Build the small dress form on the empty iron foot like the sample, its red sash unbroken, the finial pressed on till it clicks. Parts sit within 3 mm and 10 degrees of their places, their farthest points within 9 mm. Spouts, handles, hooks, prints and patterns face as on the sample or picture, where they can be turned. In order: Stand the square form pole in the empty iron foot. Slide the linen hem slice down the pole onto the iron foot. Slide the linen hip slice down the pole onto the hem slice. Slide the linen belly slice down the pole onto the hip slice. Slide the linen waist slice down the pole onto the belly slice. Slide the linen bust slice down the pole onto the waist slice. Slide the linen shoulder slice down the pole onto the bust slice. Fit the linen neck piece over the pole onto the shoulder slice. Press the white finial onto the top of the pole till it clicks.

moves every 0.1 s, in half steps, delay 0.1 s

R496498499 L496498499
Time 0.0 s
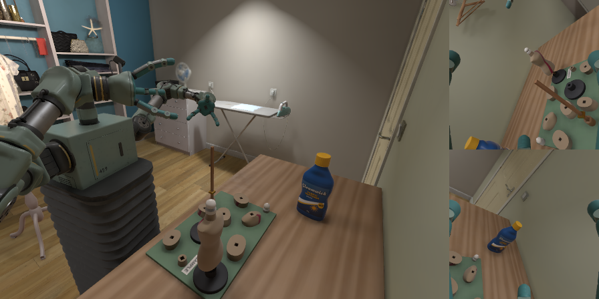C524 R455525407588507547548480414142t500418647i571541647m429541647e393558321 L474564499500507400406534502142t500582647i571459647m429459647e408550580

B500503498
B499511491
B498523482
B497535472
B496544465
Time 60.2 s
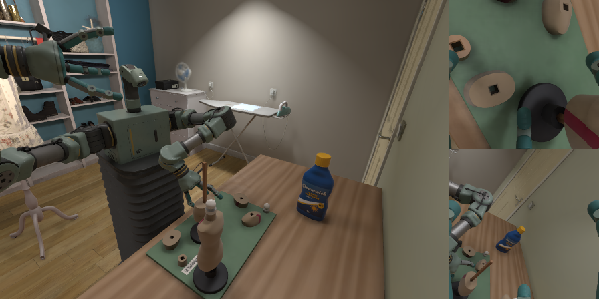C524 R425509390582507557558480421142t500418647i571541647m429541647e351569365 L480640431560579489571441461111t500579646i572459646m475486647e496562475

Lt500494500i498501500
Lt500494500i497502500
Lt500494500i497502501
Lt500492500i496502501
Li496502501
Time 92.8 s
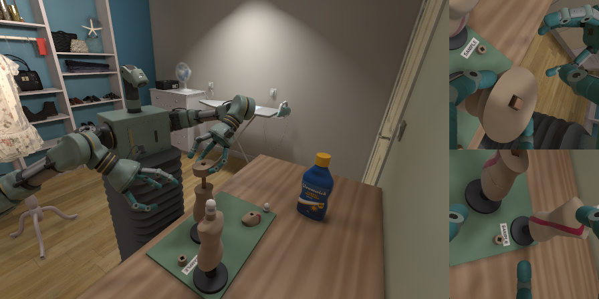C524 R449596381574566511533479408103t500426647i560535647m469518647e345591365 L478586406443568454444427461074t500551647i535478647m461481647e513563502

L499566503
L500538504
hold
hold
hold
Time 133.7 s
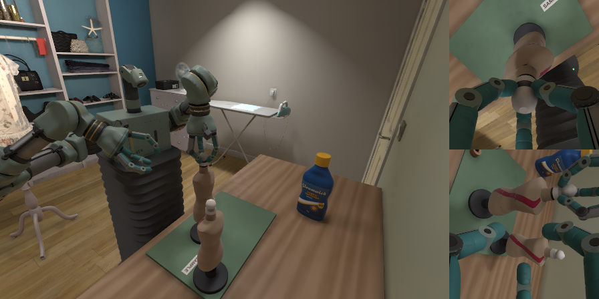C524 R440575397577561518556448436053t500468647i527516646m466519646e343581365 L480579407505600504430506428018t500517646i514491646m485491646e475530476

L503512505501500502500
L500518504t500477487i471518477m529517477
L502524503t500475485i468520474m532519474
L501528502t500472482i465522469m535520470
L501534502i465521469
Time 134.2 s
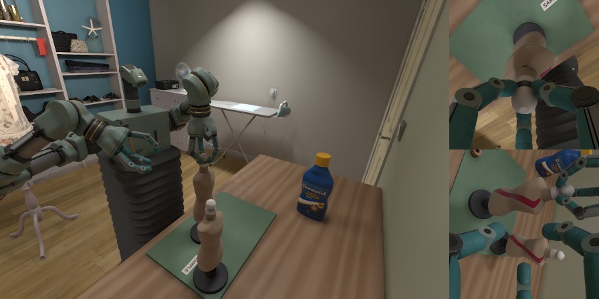C524 R440575397577561518556448436053t500468647i527516646m466519646e343581365 L480579408505600503431506428017t500517645i514491646m485491646e476531476

L503540501
L503542501m534520471
L503544498
L503540498
L503532498
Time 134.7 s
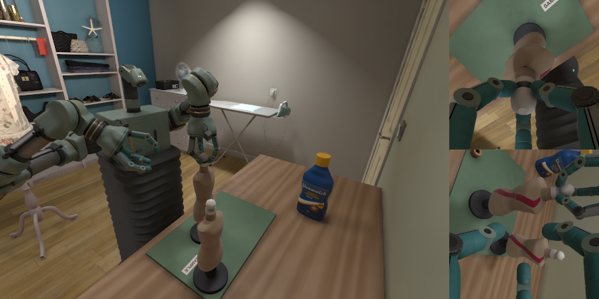C524 R440575397577561518556447436053t500468647i527516646m466519646e343581365 L480579408505600503431505428018t500516645i514491645m485490645e476531476

L502520499
L502508499
L500502500
L499498503
L499496505
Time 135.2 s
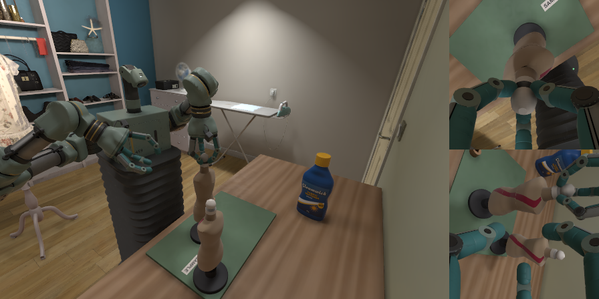C524 R440575397577561518556448436053t500468647i527516646m466519646e343581365 L481579407504600504430506428017t500516645i514491646m485491645e475531475

hold
hold
Lt500477487i470519477m530518478
Lt500481490i474517482m526516483
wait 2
L496498505
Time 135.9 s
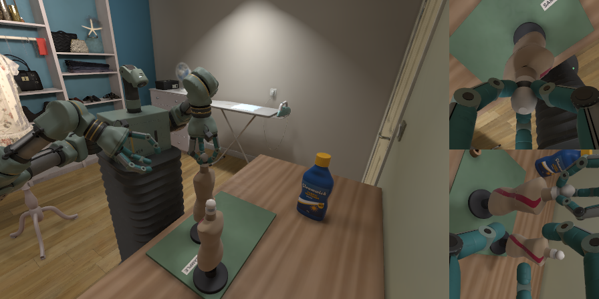C524 R440575397577561518556448436053t500468647i527516646m466519646e343581365 L480579407504600504430506428018t500517645i514491646m485491646e475531475

hold
L496498505
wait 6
L500498507
hold
hold
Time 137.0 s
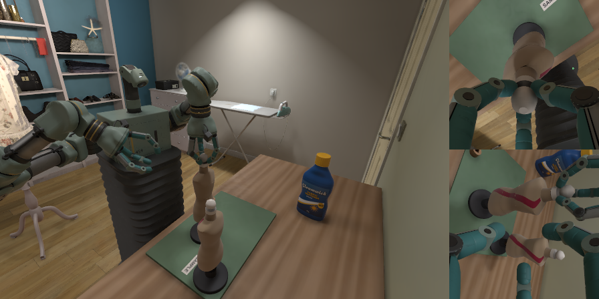C524 R440575397577561518556448436053t500468647i527516646m466519646e343581365 L480579407504600504430506428018t500517645i514491646m485491646e475531475

hold
Lt500504499i497502497m502501497
Lt500513498i508495498m492495498
Lt500511496
Lt500512497i507494498m493494498
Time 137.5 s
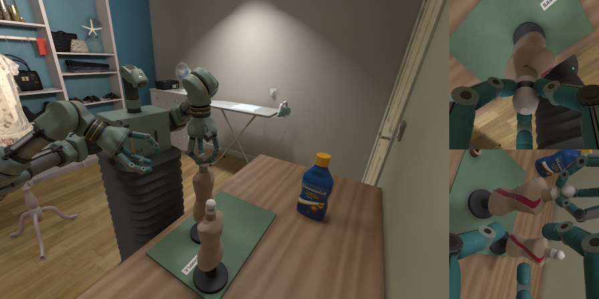C524 R440575397577561518556448436053t500468647i527516646m466519646e343581365 L480579407504600504430506428030t500526643i518489644m481489644e475531475

Lt500507501i510494501m490494501
Lt500503503i506497502m494497502
Lt500499504i504499503m497499503
hold
hold
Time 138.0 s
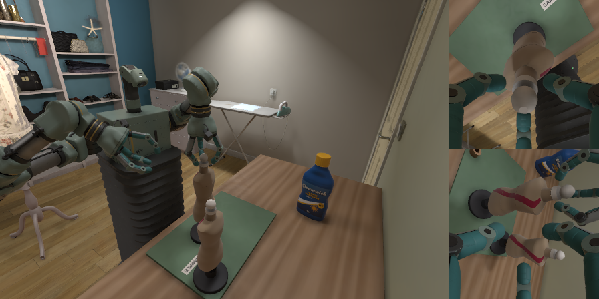C524 R440575397577561518556448436053t500468647i527516646m466519646e343581365 L480579407504600504430506428046t500531646i526484646m473484646e475531475

Lt500499501
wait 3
L500484504t500505500i504498500m496498500
L499470505t500511500i510495500m490495500
L499444510m491495500
L498428520t500507500
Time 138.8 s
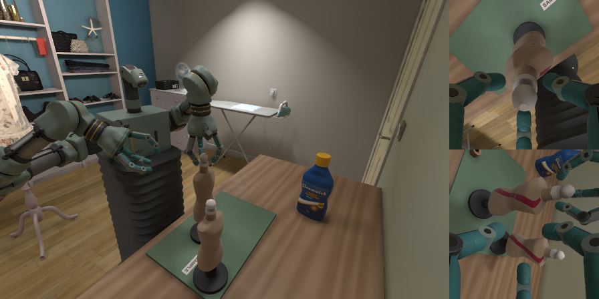C524 R440575397577561518556448436053t500468647i527516646m466519646e343581365 L480576407504600504430506428057t500537647i531482647m469482646e473529475

L499426547
L500438576i501499500
L503454602
L505464608
L503474593
